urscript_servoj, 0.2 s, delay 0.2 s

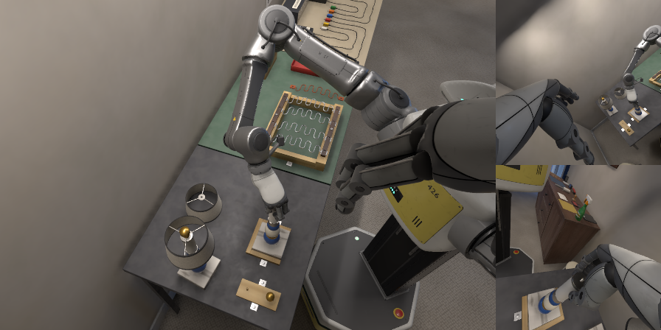R joints 104 73 -117 117 -37 38 109, 454 -139 1039, -2 0 -100, -13 99 0, 26, tips 15 29 134, 26 72 135, 7 71 135, -11 46 60. L joints 143 55 -62 50 119 -114 6, 484 202 1666, 0 1 -100, -70 71 0, 104, tips 9 10 133, 25 -112 135, 6 -113 135, -11 -113 131. Torso joints 730. Base. Camera 666 278 1915, -17 -55 -82, -95 32 -1
servoj([1.8168, 1.2739, -2.0396, 2.0506, -0.6510, 0.6608, 1.8986]) # right
rq_move(190) # right
set_thumb([0.015, 0.029, 0.134]) # right
set_index([0.026, 0.072, 0.135]) # right
set_middle([0.007, 0.071, 0.135]) # right
set_ring([-0.011, 0.046, 0.060]) # right
servoj([2.4944, 0.9680, -1.0791, 0.8714, 2.0685, -1.9938, 0.0965]) # left
rq_move(0) # left
set_thumb([0.009, 0.010, 0.133]) # left
set_index([0.025, -0.112, 0.135]) # left
set_middle([0.006, -0.113, 0.135]) # left
set_ring([-0.011, -0.113, 0.131]) # left
set_torso([0.730])
set_base([0.000, 0.000, 0.0000])

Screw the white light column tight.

servoj([2.0894, 1.2772, -2.3784, 2.2032, -0.8192, 0.2464, 2.4490]) # right
rq_move(226) # right
set_thumb([0.014, 0.043, 0.130]) # right
set_index([0.024, 0.065, 0.133]) # right
set_middle([0.007, 0.066, 0.134]) # right
set_ring([-0.011, 0.045, 0.061]) # right
servoj([2.4929, 0.9653, -1.0801, 0.8680, 2.0664, -1.9929, 0.0938]) # left
set_base([0.000, 0.000, 0.0003])
